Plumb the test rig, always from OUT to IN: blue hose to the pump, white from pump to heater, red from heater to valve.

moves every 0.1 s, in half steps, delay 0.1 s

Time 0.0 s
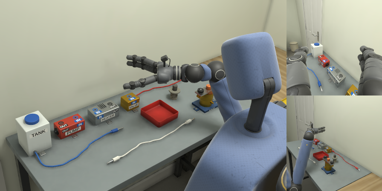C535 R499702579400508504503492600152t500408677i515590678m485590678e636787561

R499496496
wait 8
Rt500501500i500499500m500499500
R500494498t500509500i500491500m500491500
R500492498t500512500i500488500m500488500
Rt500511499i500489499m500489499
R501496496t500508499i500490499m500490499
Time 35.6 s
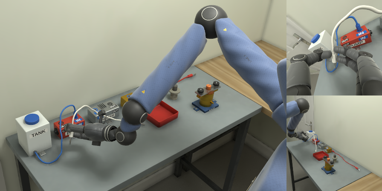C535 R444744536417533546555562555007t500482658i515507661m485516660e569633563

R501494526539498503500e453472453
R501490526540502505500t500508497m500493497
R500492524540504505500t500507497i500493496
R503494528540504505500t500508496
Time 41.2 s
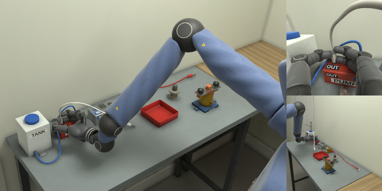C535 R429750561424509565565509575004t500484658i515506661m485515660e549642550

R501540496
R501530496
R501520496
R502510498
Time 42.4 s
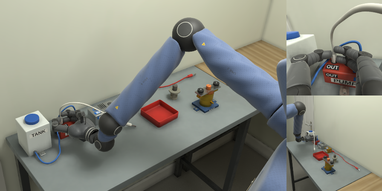C535 R429749561425510565566510575007t500483658i515510661m485516660e551643552

R548482463482504503500t500491501i500516499m500509500
R562478461474506505500i500510501m500507501
R561480469468506506500t500498501m500502501
R553484478465506506500i500500501e590578573
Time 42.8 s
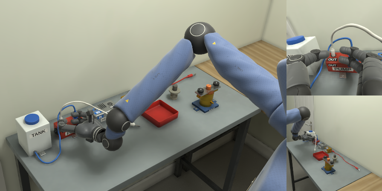C535 R441746554427520565568524569027t500475659i515524660m485524660e568656569

R546486486463506507500i500499500e582570561
R543492492462506505500e575552546
R540490495465504506500e567528537
R536492498465504506500e563520534
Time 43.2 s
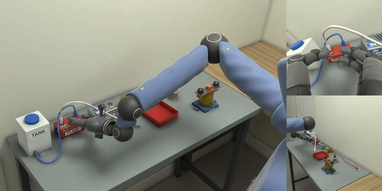C535 R451744553428535560569545556026t500475659i515523660m485523660e585669580

R537496502463506507500e564520529
R536494508463508507500
R538498507465508506500
R538498507465510506500
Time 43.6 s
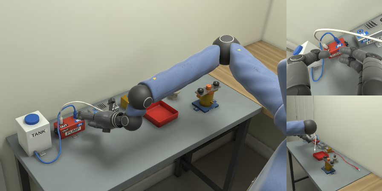C535 R459744555430547553569561538026t500475659i515523660m485523660e598673585

R538500507465512506500
R538502509466514504500
R541502511468516502500
R542502509467518500500
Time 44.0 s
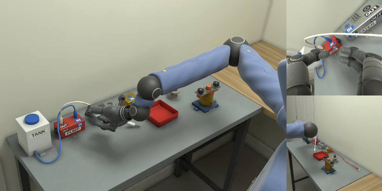C535 R467745557433558547570570514025t500475659i515523660m485523660e608675588

R542502509467520500500e534496508
R542504509467520498500
R540504509469520495500
R540504509468522493500
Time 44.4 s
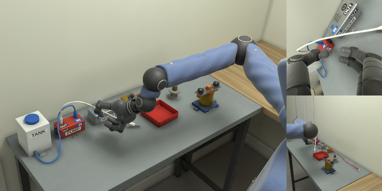C535 R477747559440569540570570486025t500475659i515523660m485523660e614674590

R539502511470522493500
R537500514470522493500
R535500514470522493500e527484503
R531498515468522493500e531462503
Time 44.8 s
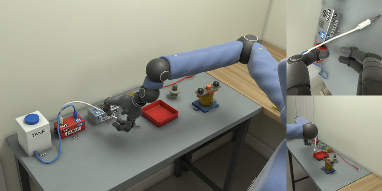C535 R485748562449580533569561460025t500475659i515523660m485523660e619672591

R529498515469522495500e531468503
R527496515471522495500e531492505
R527502515471522495500e531508505
R526498518469522495500e538510506
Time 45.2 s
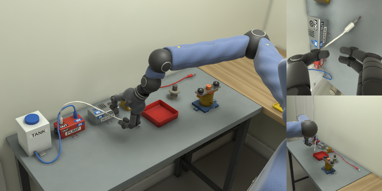C535 R491749566457587522561547436025t500475659i515523660m485523660e626668592

R523498516469522495500e531514505
R521502517469520495500
R519506517469520497500
R517510515469522497500
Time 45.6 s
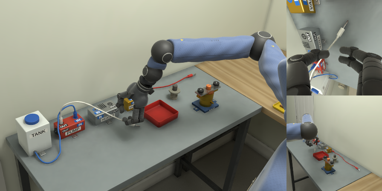C535 R496750570461592507551528418025t500475659i515523660m485523660e633671593

R515516514469522499500
R512522512469520499500
R510526510474516501500
R505526507478514502500
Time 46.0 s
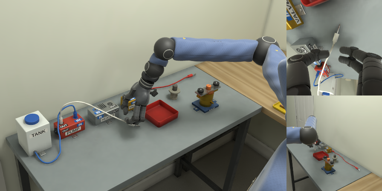C535 R499755573462592493538508408025t500475659i515523660m485523660e638677593

R502522502484510501500
R502516498490506502500
hold
hold
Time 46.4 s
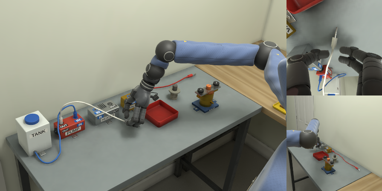C535 R499759573461591487533500405025t500475659i515523660m485523660e640681593

hold
hold
R502500498500502498500
R504502499501506494500
R506502501503510491500
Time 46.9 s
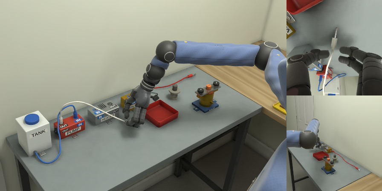C535 R500759573461591487532500405025t500475659i515523660m485523660e640681593

R506502501503512491500
R508504501503510491500
R506504501503510493500
R506506501503510493500
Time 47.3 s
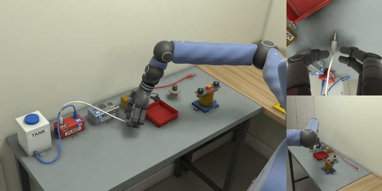C535 R501761574466594492524500403025t500475659i515523660m485523660e637679593

R504506499501508494500
R502506500501504496500
R502506498
R502506498
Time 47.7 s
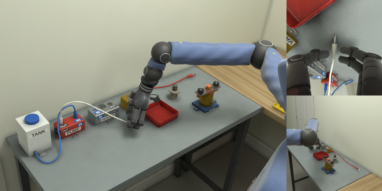C535 R502762575469595494519500402025t500475659i515523660m485523660e635679593

R502506498
R502506498
R497506496
R495506495
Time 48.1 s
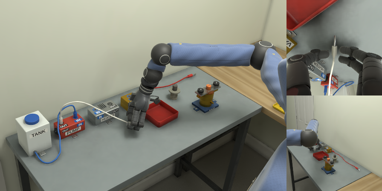C535 R502764575469595494519500402025t500475659i515523660m485523660e635681593

R493504495
hold
hold
Re498460498
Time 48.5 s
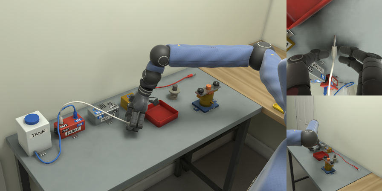C535 R501765574469595494519500402025t500475659i515523660m485523660e634681593

Re498462498
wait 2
Rt500505500i500495500m500495500
R500494498
Ri500495500m500495500e496458501
R499494496t500503500i500495500m500495500
Rt500503500i500495500m500495500e496458501
